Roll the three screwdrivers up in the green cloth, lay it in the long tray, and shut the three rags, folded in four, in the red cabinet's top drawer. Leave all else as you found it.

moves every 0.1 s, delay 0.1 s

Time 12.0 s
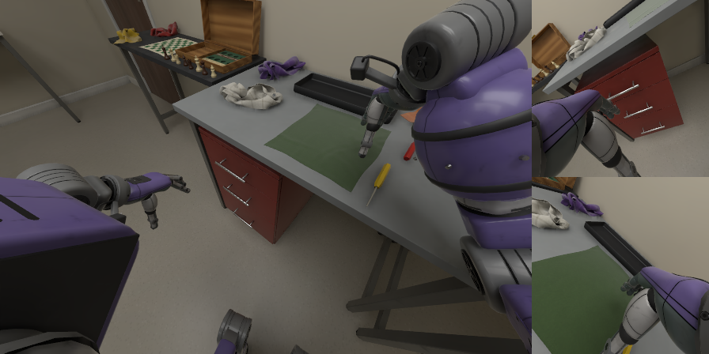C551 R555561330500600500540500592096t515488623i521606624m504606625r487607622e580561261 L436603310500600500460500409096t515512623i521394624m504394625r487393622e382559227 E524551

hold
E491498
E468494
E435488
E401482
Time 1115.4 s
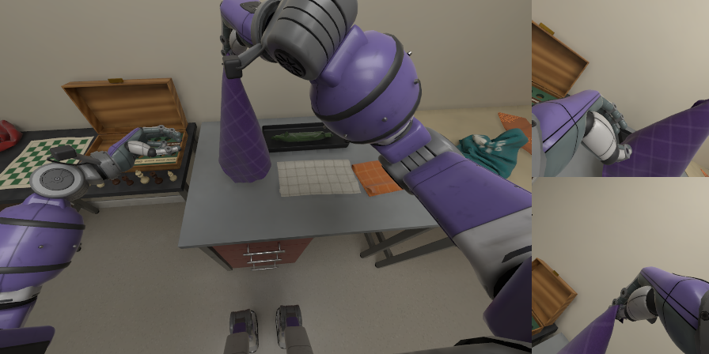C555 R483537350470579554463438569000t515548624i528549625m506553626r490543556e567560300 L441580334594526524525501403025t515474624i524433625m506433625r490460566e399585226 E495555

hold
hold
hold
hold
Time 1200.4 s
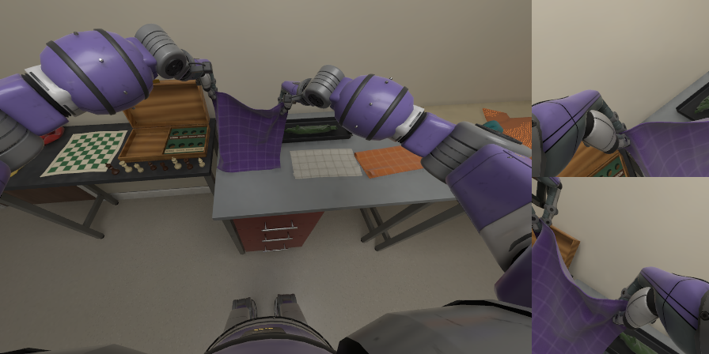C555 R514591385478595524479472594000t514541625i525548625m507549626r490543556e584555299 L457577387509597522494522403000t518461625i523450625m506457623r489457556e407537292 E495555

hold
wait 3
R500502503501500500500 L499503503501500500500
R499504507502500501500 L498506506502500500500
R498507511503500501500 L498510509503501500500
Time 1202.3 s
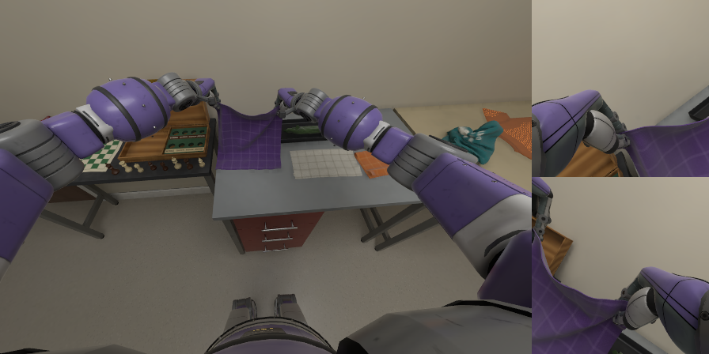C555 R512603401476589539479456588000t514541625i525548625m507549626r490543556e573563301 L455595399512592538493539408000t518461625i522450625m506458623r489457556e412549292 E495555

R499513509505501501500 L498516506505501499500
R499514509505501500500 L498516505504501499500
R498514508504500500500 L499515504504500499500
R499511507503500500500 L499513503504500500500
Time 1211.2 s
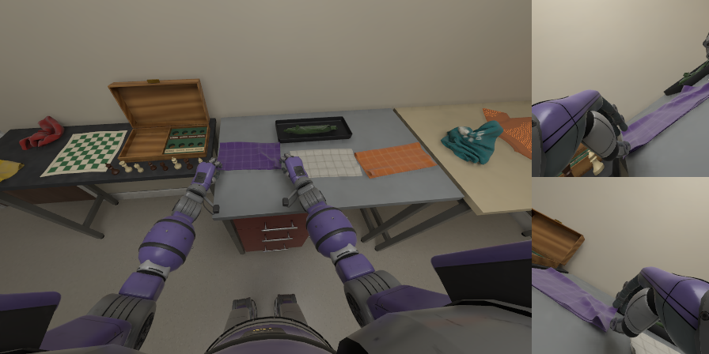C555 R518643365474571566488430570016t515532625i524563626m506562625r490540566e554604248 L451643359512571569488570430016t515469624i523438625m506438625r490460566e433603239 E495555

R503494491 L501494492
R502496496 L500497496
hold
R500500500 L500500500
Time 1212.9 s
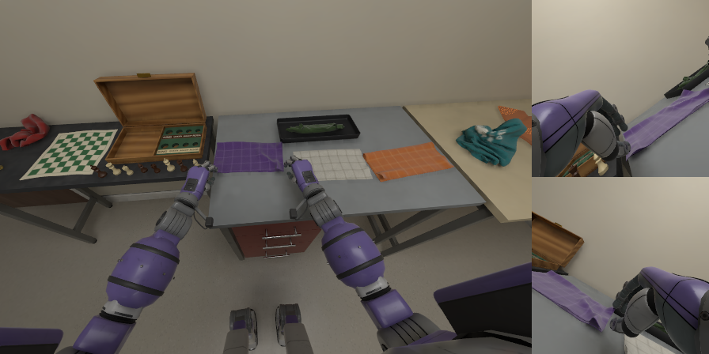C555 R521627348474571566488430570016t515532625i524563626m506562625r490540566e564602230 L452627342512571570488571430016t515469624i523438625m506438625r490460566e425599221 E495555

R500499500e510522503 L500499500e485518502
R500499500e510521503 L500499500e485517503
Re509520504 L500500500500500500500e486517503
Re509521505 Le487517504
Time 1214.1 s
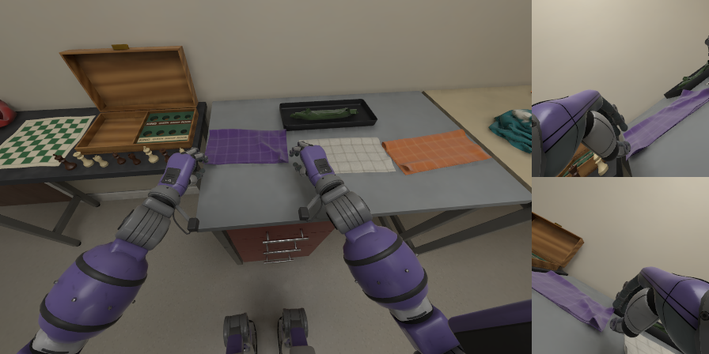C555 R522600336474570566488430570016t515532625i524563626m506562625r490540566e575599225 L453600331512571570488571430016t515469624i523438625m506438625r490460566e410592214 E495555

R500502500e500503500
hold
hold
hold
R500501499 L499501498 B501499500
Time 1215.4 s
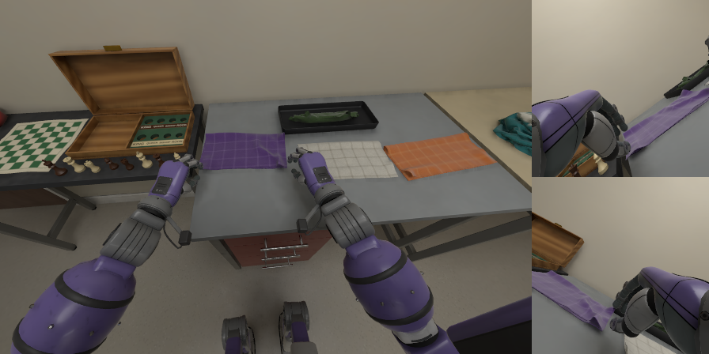C555 R520599329474570566488430570016t515532625i524563626m506562625r490540566e573599217 L451599323512571570488571430016t515469624i523438625m506438625r490460566e408590206 E495555

R496501487 L496500487 B513496499
R496500488 L496501488 B512496500
R497500490 L498500490 B510497500
R498501493 L499500492 B507497500
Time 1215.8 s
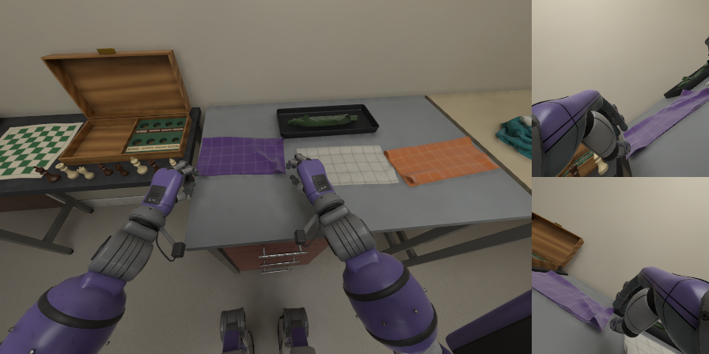C555 R518599323474570566488430570016t515532625i524563626m506562625r490540566e571599212 L449599317512571570488571430016t515469624i523438625m506438625r490460566e408588200 E495555

R499500496 L499501496 B504498500
hold
R500500499 L499500499
hold
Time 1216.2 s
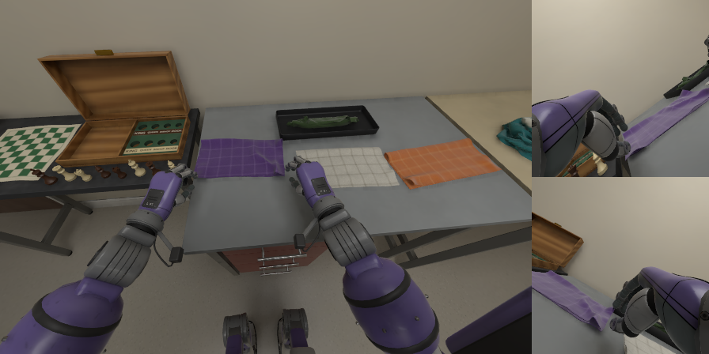C555 R518599322474570566488430570016t515532625i524563626m506562625r490540566e571598210 L449599316512571570488571430016t515469624i523438625m506438625r490460566e408587198 E495555

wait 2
R500500500
Lt500506501i501493502m500497501r500501502
Lt500519503i500481503m500485503r500501516
Lt500532502i499467501m499471503r498486542
Lt500533498i497468498m498467500r497456552
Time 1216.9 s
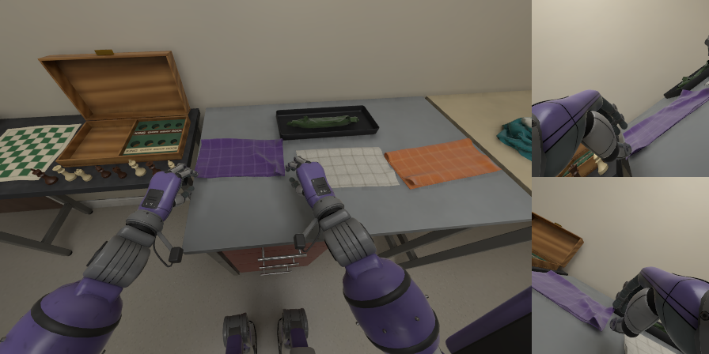C555 R518599322474570566488430570016t515532625i524563626m506562625r490540566e571598210 L449599316512571570488571430030t515476626i524429627m506432627r490461571e408587198 E495555

Lt500525496i497479496r497442536
Li498489497m499484497r500450511
Lr501477500
Lr500488498
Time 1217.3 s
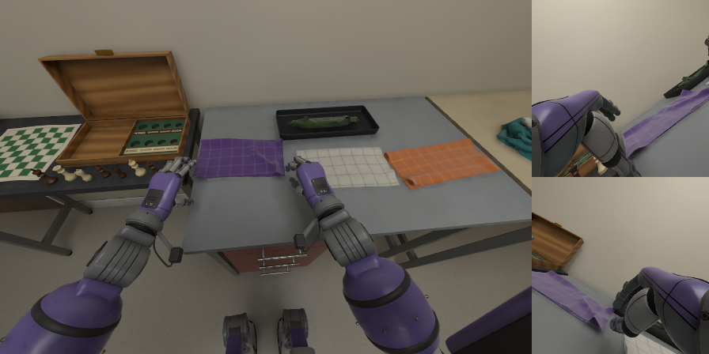C555 R518599322474570566488430570016t515532625i524563626m506562625r490540566e571598210 L449599316512571570488571430096t515511624i521396625m504399627r487405623e408587198 E495555

hold
L501499501500501500500t500497501i500503501m500503500r500502499
L503495504498504502500t500492501i500509501m500509500r500510500
L505490508497508504500t500489501i500512501m500512500r500512500
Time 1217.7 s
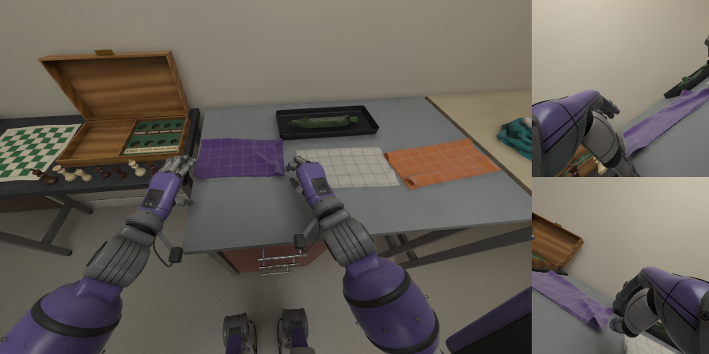C555 R518599322474570566488430570016t515532625i524563626m506562625r490540566e571598210 L449599316512571570488571430096t515512623i521395624m504395625r487395622e408587198 E495555

L507485512496512506500t500488500i500513500m500512500r500512500
L510484515494514506500t500488500i500512500m500512500r500512500
L510484515493514507500t500488500i500512500m500512500r500512500
L510485515493515507500t500497500i500501500m500503500r500505500
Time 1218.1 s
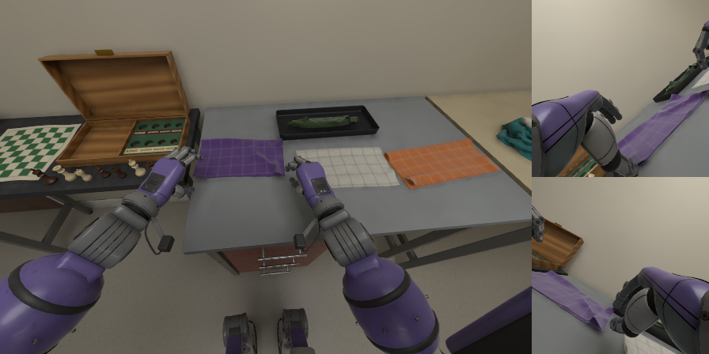C555 R518599322474570566488430570016t515532625i524563626m506562625r490540566e571598210 L452594320517576563472565429071t515497624i521411625m504410625r487411622e393577213 E495555

L510487515494515507500t500490500i500504500m500501500r500504500
L509489515494515507500t500498500m500503500r500503500
L509491515494515507500t500496500i500505500m500505500
L509492516493515507500m500505500
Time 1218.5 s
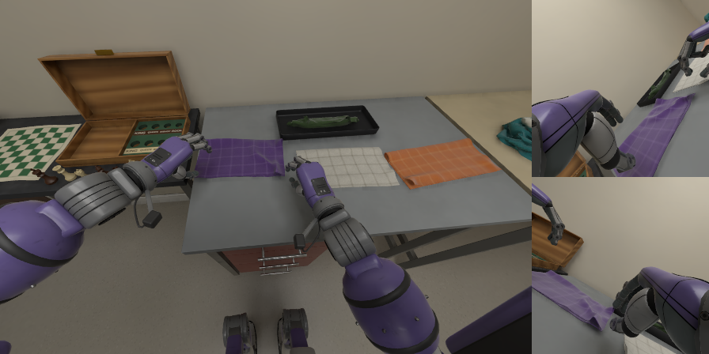C555 R518599322474570566488430570016t515532625i524563626m506562625r490540566e571598210 L457589326520583552451554432055t515487624i521418625m504416625r487419622e382561232 E495555

L511495516493515507500t501490499i500505499m500502499
L512496516494515507500t500499500i500501500m500501500
L513498516494515507500
L513499516494514506500
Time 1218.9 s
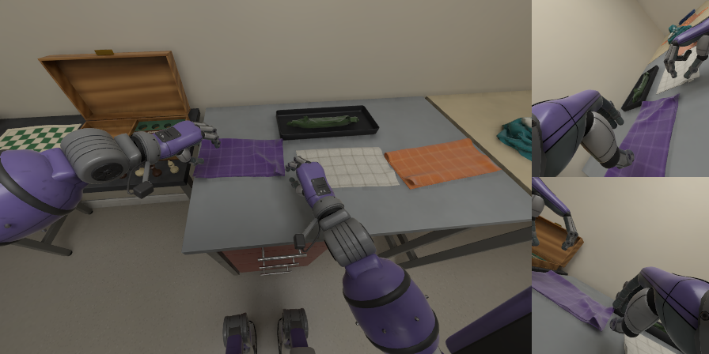C555 R518599322474570566488430570016t515532625i524563626m506562625r490540566e571598210 L461587333520590539431541440045t515482624i521422625m504420625r487420622e382551247 E495555

L515501518494515506500
L515502519494515507500
L516504519494515507500
L516504519494515507500
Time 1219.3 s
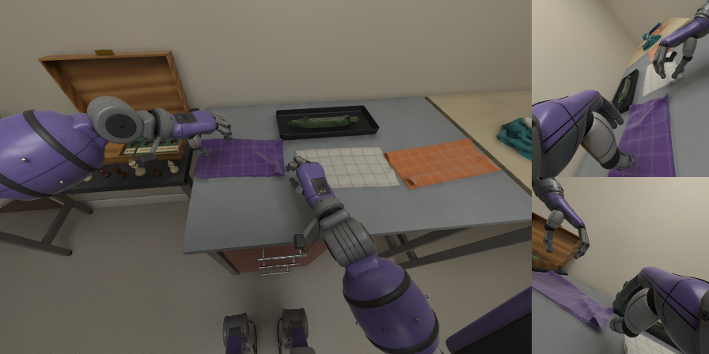C555 R518599322474570566488430570016t515532625i524563626m506562625r490540566e571598210 L467587340518595526416529454050t515485624i521421625m504420625r487420622e389550262 E495555

L515506518494514507500
L514507518494514508500
L513508516494515508500
L512508514494515507500
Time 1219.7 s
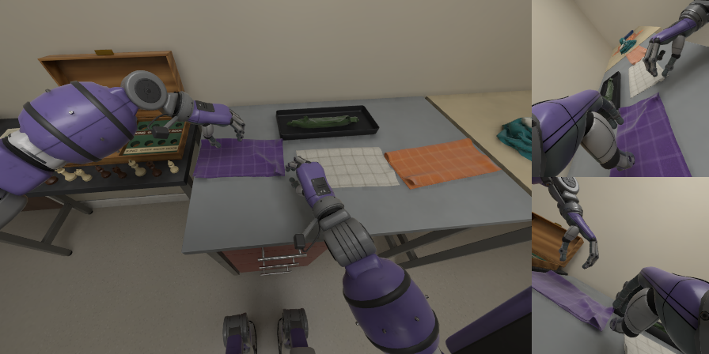C555 R518599322474570566488430570016t515532625i524563626m506562625r490540566e571598210 L473590347512598514406516471050t515485624i521421625m504420625r487420622e401550276 E495555

L510510512494514507500
L508512509495513507500
L505516505496511506500
L503519502497508504500
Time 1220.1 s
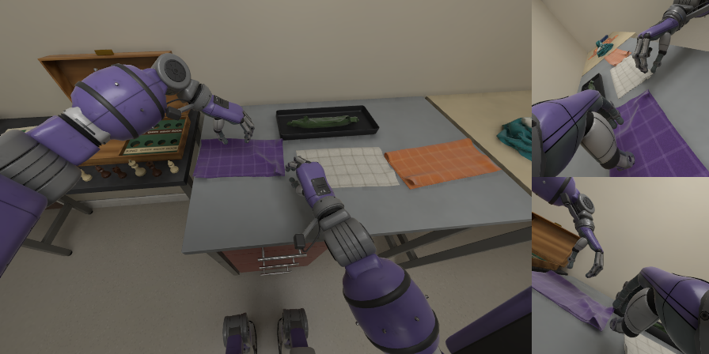C555 R518599322474570566488430570016t515532625i524563626m506562625r490540566e571598210 L477594352504600503400504491050t515486624i521421625m504420625r487420622e416549287 E495555

L500521501498504503500e512502505
L500520501
L500511501
hold
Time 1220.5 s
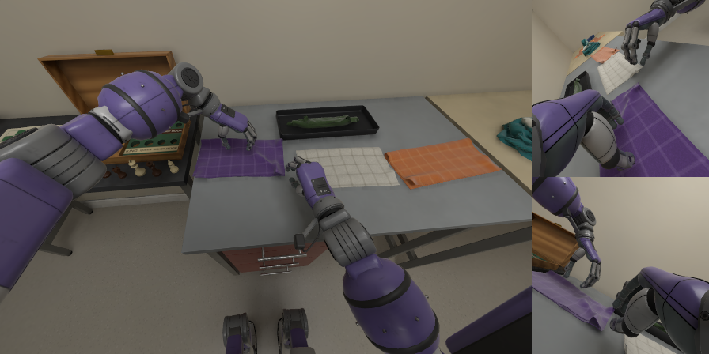C555 R518599322474570566488430570016t515532625i524563626m506562625r490540566e571598210 L478603352500600500400500499050t515486624i521421625m504420625r487420622e422550290 E495555

hold
hold
L500503500
L500506500
L500509500
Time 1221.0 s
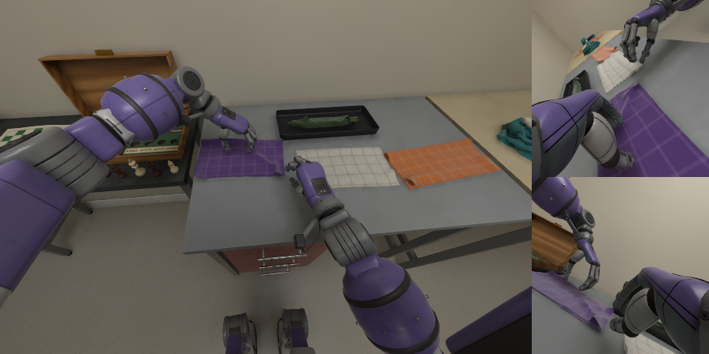C555 R518599322474570566488430570016t515532625i524563626m506562625r490540566e571598210 L478604352500600500400500499050t515486624i521421625m504420625r487420622e422550290 E495555

L499510500
L499511500
L500510500
L500509500
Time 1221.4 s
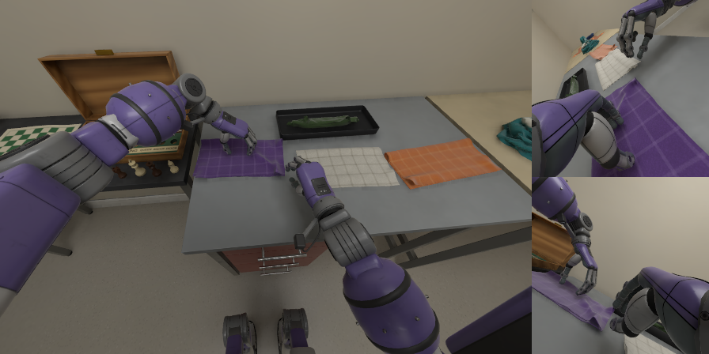C555 R518599322474570566488430570016t515532625i524563626m506562625r490540566e571598210 L477608352500600500400500499050t515486624i521421625m504420625r487420622e423552289 E495555

L500507500
hold
hold
Lt500495500i500505500m499505500r500505500
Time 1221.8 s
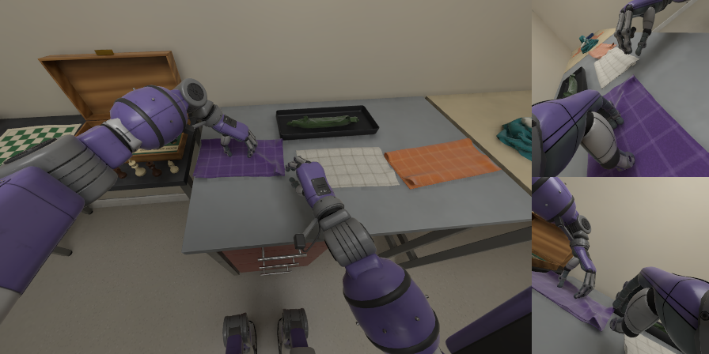C555 R518599322474570566488430570016t515532625i524563626m506562625r490540566e571598210 L477610352500600500400500499050t515486624i521421625m504420625r487420622e424554289 E495555

hold
Li500505500m500505500r500505500
Lt500496500i501505500m500505500r500505500
Lt500496500i501505500m500505500r500505500
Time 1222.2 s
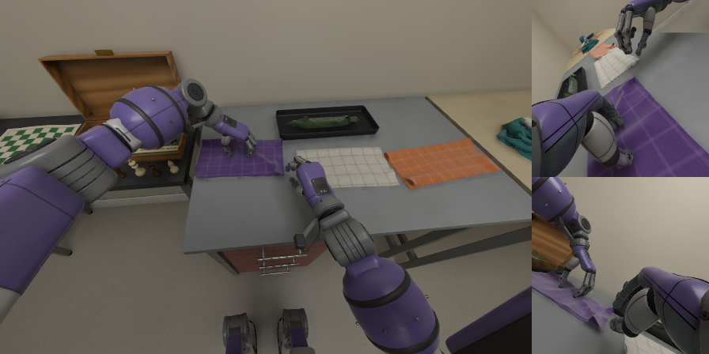C555 R518599322474570566488430570016t515532625i524563626m506562625r490540566e571598210 L477610352500600500400500499041t515482625i521425625m504425625r488426622e424554289 E495555

Lt500495500i500505500m500505500r500505500
Lt500495500i500505500m500505500r500505500
Lt500495500i500505500m500505500r500505500
Lt500495500i500506500m500505500r500505500
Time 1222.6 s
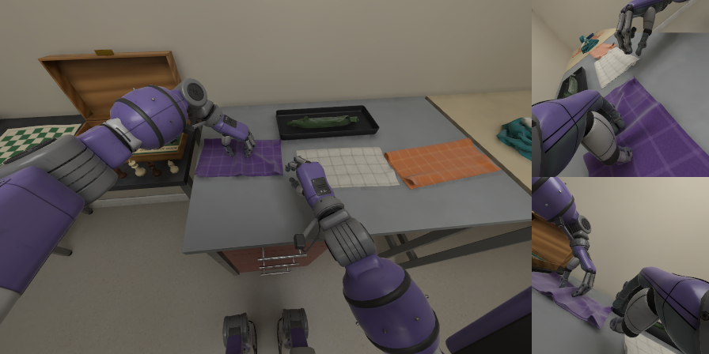C555 R518599322474570566488430570016t515532625i524563626m506562625r490540566e571598210 L477610352500600500400500499031t515477625i521431626m504432625r488432622e424553289 E495555

Lt500494500i500506500m500505500r500505500
Lt500494500i500506500m500505500r500505500
Lt500494500i500507500m500505500r500505500
Lt500494500i500507500m500505500r500505500
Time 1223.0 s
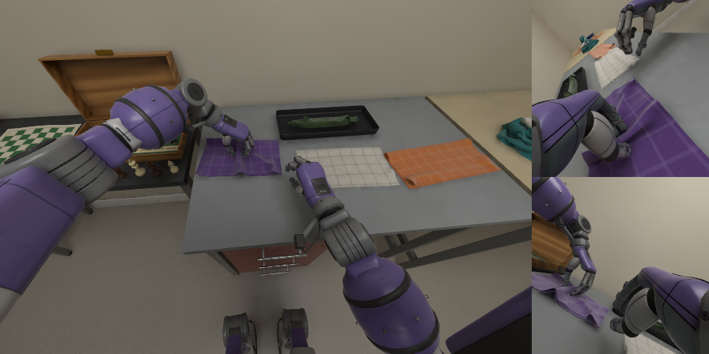C555 R518599322474570566488430570016t515532625i524563626m506562625r490540566e571598210 L478610352500600500400500499019t515471625i521437626m504438625r488439622e424553289 E495555

Lt500494500i500507500m500505500r500505500
Lt500494499i500508499m500505500r500505500
Lt500493499i500508499m500505500r500506500
Li500508499m500506500r500506500
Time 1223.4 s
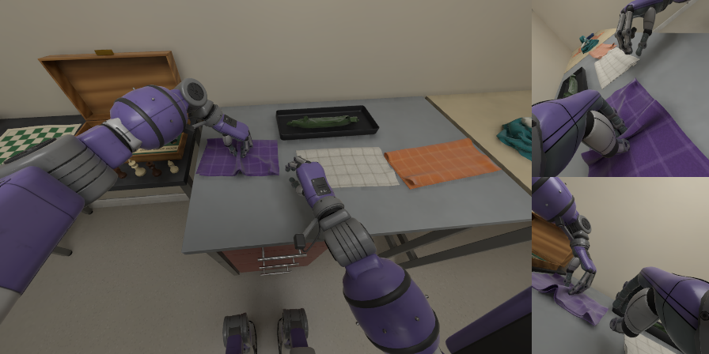C555 R518599322474570566488430570016t515532625i524563626m506562625r490540566e571598210 L478610352500600500400500499006t515465625i521444626m504444626r487445622e424553289 E495555

Lt500494500i500504500m500506500r500506500
Lt500494500i499502499m500506500r500505500
Lt500496499i499504499m500502499
Lt501484494i499513495m501506497
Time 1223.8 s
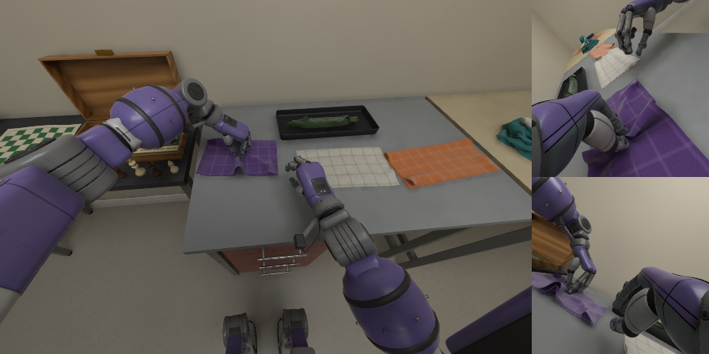C555 R518599322474570566488430570016t515532625i524563626m506562625r490540566e571598210 L478610353500600500400500499000t515464626i521447626m504449627r487452622e424553289 E495555

Lt503473489i498518492m501509495
Lt504466484i497522489m501511494
Li495521490
hold
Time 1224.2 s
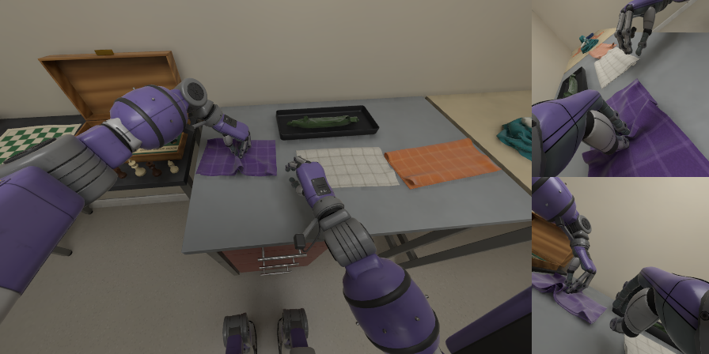C555 R518599322474570566488430570016t515532625i524563626m506562625r490540566e571598210 L477610353500600500400500499000t515462625i524450626m505449626r487452622e424553289 E495555

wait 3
L499500499
L499496499
L500491499
L500487499
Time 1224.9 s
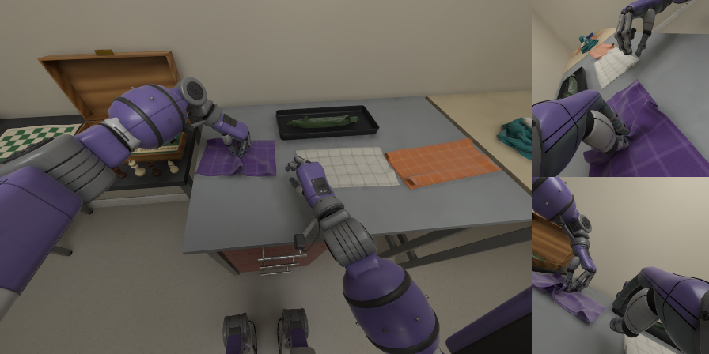C555 R518599322474570566488430570016t515532625i524563626m506562625r490540566e571598210 L477609352500600500400500499000t515462625i523449626m505449626r487453622e423553289 E495555

L500486500
L500487500
L500487499
L500487499
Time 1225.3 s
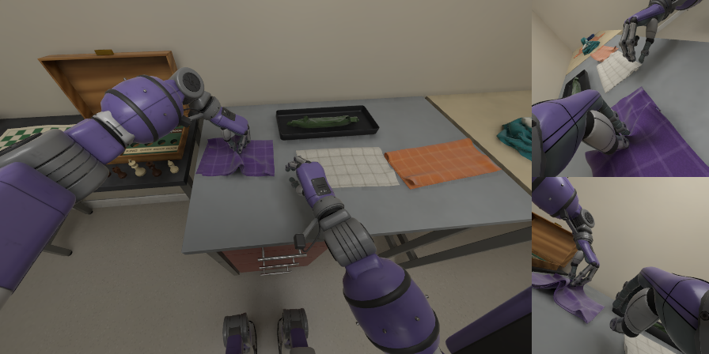C555 R518599322474570566488430570016t515532625i524563626m506562625r490540566e571598210 L477603352500600500400500499000t515462625i523449626m505449626r487453622e422551289 E495555

L500487500
L500486500
L500487499
L500487499e497491501
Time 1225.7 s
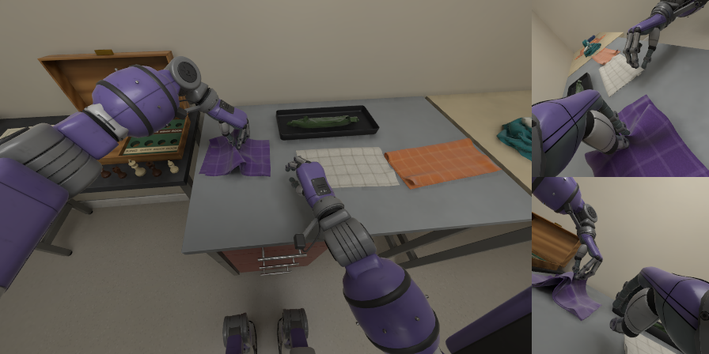C555 R518599322474570566488430570016t515532625i524563626m506562625r490540566e571598210 L477598352500600500400500499000t515462625i523449626m505449626r487453622e421549290 E495555

L500490500
L500492500
hold
hold
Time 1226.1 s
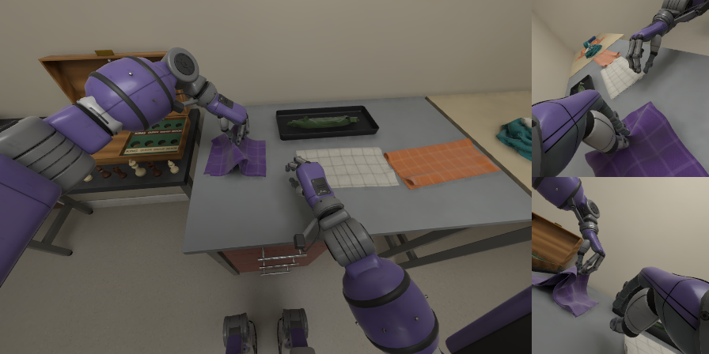C555 R518599322474570566488430570016t515532625i524563626m506562625r490540566e571598210 L477594351500600500400500499000t515462625i523449626m505449626r487453622e420546290 E495555

hold
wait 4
L500495499
L500491497
L500486495
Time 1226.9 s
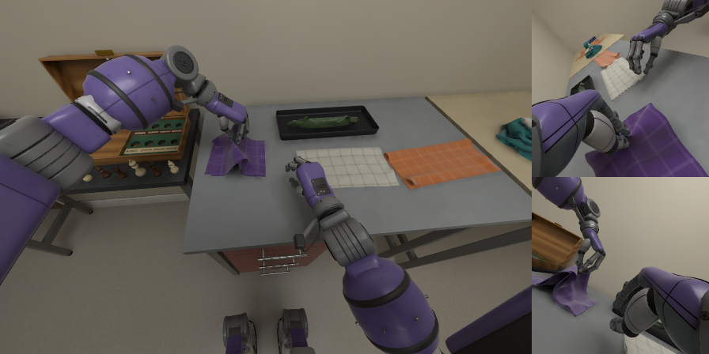C555 R518599322474570566488430570016t515532625i524563626m506562625r490540566e571598210 L477593351500600500400500499000t515462625i523449626m505449626r487453622e419546290 E495555

L501484494
L501482494
L500483493
L500484492
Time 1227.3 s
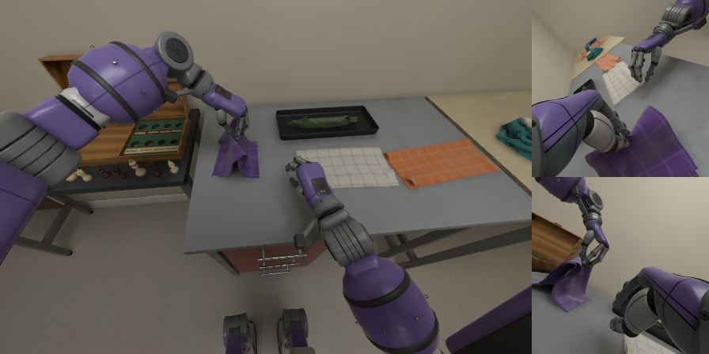C555 R518599322474570566488430570016t515532625i524563626m506562625r490540566e571598210 L478586349500600500400500499000t515462625i523449626m505449626r487453622e417544289 E495555

L501484492
L501484493
L501484492
L501485491e492491497
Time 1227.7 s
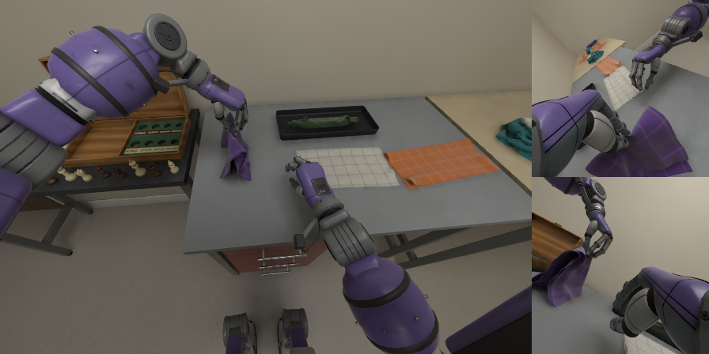C555 R518599322474570566488430570016t515532625i524563626m506562625r490540566e571598210 L478579345500600500400500499000t515462625i523449626m505449626r487453622e414541288 E495555

L500485490
L500484490
L501485490
L501485490
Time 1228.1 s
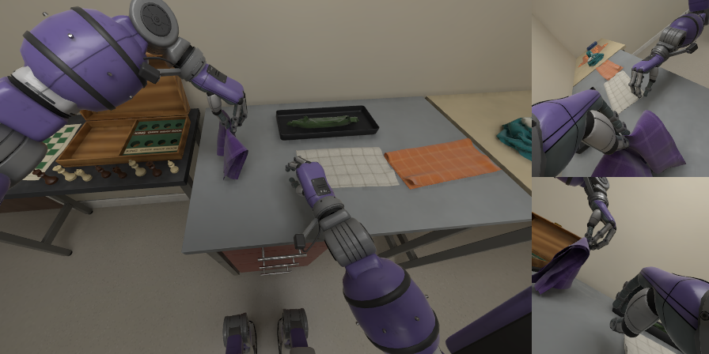C555 R518599322474570566488430570016t515532625i524563626m506562625r490540566e571598210 L478572341500600500400500499000t515462625i523449626m505449626r487453622e411538287 E495555

L501486489
L501489491
L500492494
L500495497
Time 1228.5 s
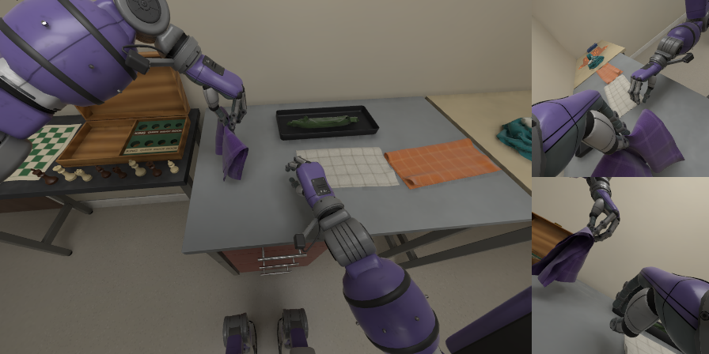C555 R518599322474570566488430570016t515532625i524563626m506562625r490540566e571598210 L479567337500600500400500499000t515462625i523449626m505449626r487453622e408536286 E495555

hold
hold
hold
hold
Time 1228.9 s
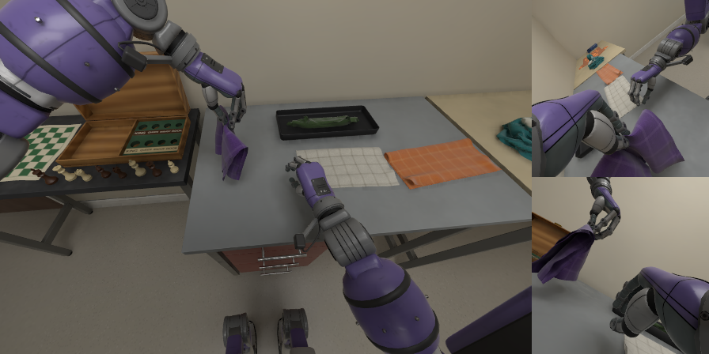C555 R518599322474570566488430570016t515532625i524563626m506562625r490540566e571598210 L478566337500600500400500499000t515462625i523449626m505449626r487453622e408536286 E495555

hold
hold
hold
hold
